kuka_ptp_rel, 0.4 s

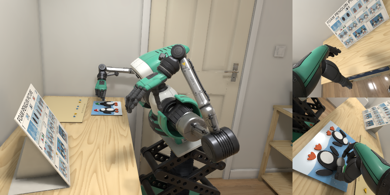R joints 92 115 -67 103 137 -91 -88, 354 -474 37, 0 1 -100, 18 98 1, 17, tips 17 24 106, 17 70 107, 7 44 64, -10 42 57, -21 41 52. L joints 158 89 -65 125 110 -116 40, 339 330 273, 1 0 -100, -100 1 -1, 96, tips 15 12 123, 21 -106 124, 4 -106 125, -13 -107 122, -28 -104 102. Torso joints 65. Base. Camera 609 1103 561, -32 -90 -29, -95 32 7

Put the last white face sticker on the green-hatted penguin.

R: PTP_REL {A1 -0.63, A2 -0.36, A3 -1.59, A4 0.20, A5 -0.60, A6 1.57, A7 -0.85}
R: GRIP(14.3)
R: SET_thumb({thumb_x -0.6, thumb_y -1.2, thumb_z 0.0})
R: SET_middle({middle_x 0.0, middle_y -0.5, middle_z 2.6})
R: SET_ring({ring_x 0.0, ring_y -0.3, ring_z 2.2})
R: SET_little({little_x 0.7, little_y -0.8, little_z 2.0})
